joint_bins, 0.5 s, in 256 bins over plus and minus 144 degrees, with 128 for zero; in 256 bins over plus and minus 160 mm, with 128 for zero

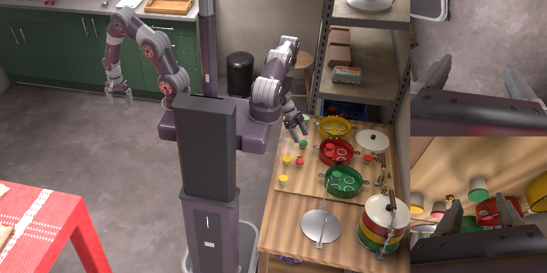R joints 8 74 9 103 100 -31 12, 325 -340 73, -24 -48 -84, 88 -47 1, 61. L joints 72 26 25 104 0 24 -72, 174 529 266, 0 0 -100, 0 100 0, 94. Torso joints 884. Base. Camera -1183 -337 1396, 71 23 -67, 27 -96 -5

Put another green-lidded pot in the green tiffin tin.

145 111 148 124 81 148 151 165 128 128 128 128 128 128 128 255 128 128 128 128
